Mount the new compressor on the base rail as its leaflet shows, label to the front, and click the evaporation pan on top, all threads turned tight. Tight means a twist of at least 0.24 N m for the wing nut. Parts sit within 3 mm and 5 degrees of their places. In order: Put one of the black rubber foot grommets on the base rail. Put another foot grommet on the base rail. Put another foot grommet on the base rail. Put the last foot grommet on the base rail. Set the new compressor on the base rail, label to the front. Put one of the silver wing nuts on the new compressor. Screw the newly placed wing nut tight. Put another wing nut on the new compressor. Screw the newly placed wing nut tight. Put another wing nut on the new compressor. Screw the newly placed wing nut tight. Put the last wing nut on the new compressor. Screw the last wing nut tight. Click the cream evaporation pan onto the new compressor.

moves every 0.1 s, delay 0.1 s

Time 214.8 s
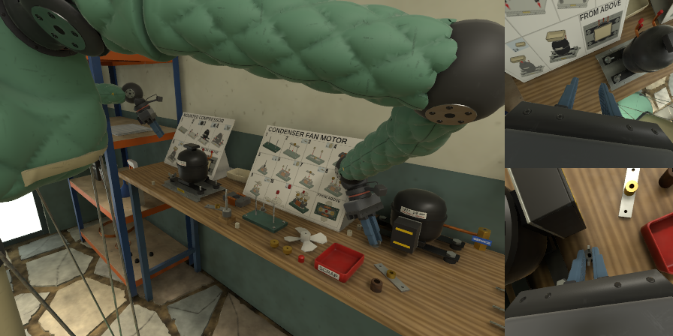C518 R587613422529587459419499442013e560499336 L396567568548588508516500401039e247517532

R498479501
R498476501
R496474502
R495472504
R496473504
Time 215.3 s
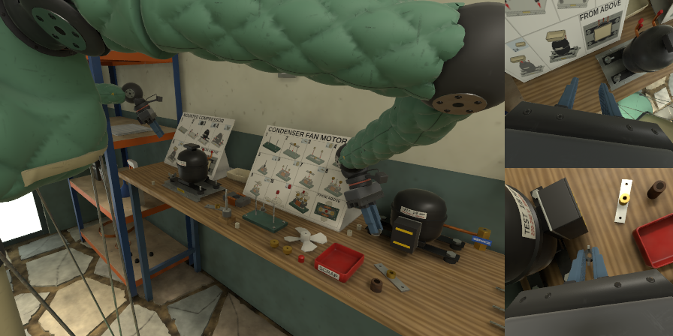C518 R586602423529587459419500442013e560495333 L396567568548588508516500401039e247517532

R497479503
R497487502
R498493501
hold
hold
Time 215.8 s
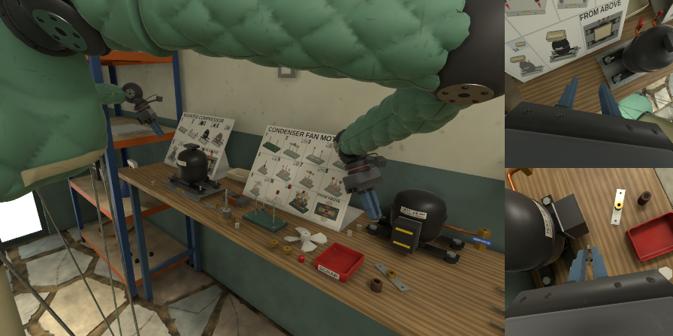C518 R585594424529587459419499442013e560493332 L396567568548588508516500401039e247517532

hold
R492492503500495500500
R485485507500489500500
R480481510500485499500
R477481512500483499500
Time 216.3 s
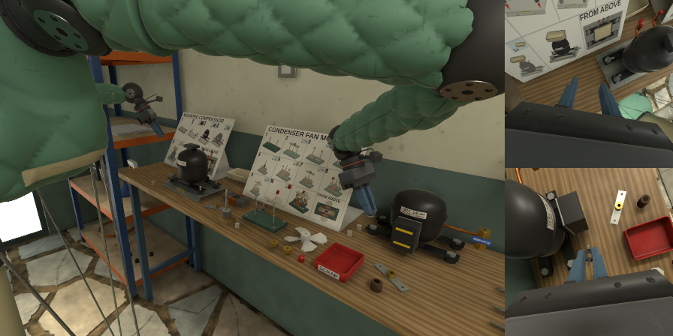C518 R580590427535586464428500431013e560492331 L396567568548588508516500401039e247517532

R477483513500482500500
R477485514500482500500
R477488515500482500500
R478490516500482500500
R478492517500482500500
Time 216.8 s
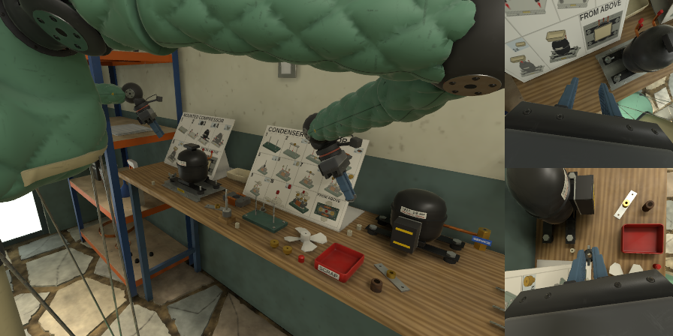C518 R568583435545586477456499410013e560491330 L396567568548588508516500401039e247517532

R479495517500482500500e503502509
R479497517501482500500
R479498517501481500500
R480501517500481500500
R481501518500482500500
